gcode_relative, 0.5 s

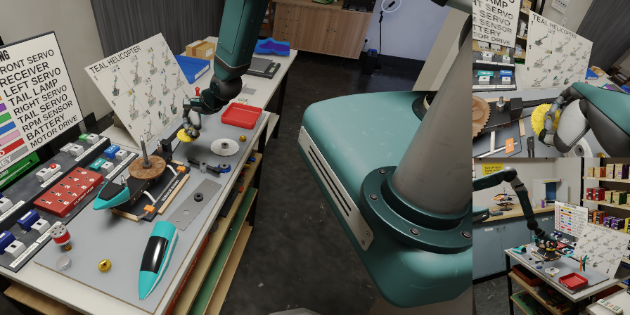R 525 351 123, -7 27 -96, 97 24 -1, 7, tips 18 30 106, 18 61 109, 7 44 63. Base. Camera -188 359 604, 76 -17 -63, -18 -98 5

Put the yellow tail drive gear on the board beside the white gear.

G91 G1 X22.2 Y-26.6 Z-90.4 A0.0 B0.0 C-3.1 S0.0
